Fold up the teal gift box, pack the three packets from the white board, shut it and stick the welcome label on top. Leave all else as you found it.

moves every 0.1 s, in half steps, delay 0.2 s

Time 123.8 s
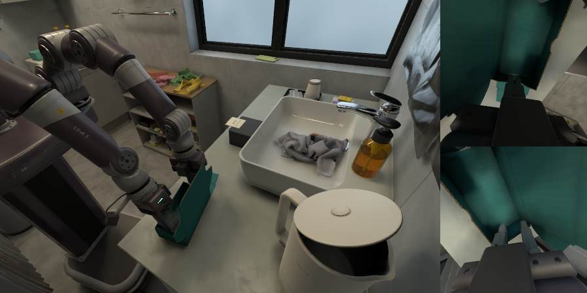C540 R458634322538590478576456453032e396526335 L469636358510599490406512532001e418534389

R496466505517508496500
R497470503512506497500
hold
hold
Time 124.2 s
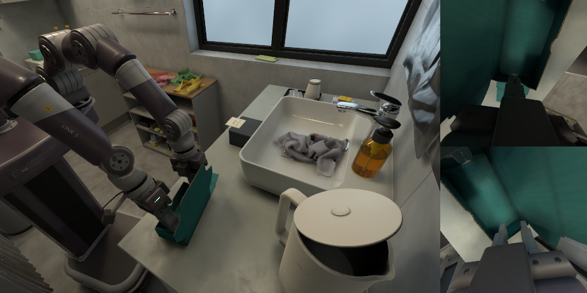C540 R458630323539591485572460444031e394522333 L469636358509599491406511532001e418533389

hold
R497498501
R498500499499496502500
R499504488494476508500
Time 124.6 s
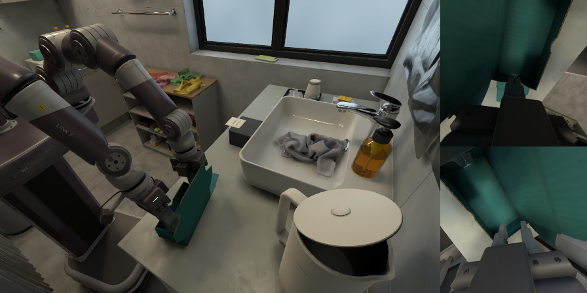C540 R458629323538591486572461443031e394521333 L469636358509599491406511532001e418533389

R499508478488456517500
R499512478487454519469
R498516486491472511500
R499516493
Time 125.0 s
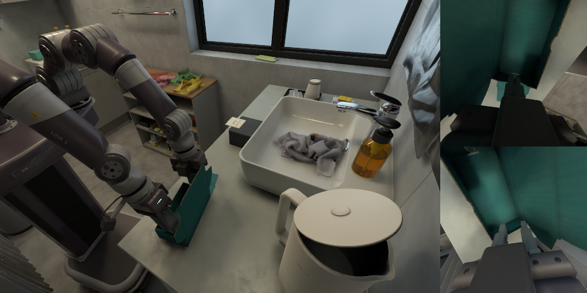C540 R458630320534593488584464460030e395521330 L469636358509599491406512532001e418533389

R499516497
R499518497 L495502502
L496486500
L497466507499494502500
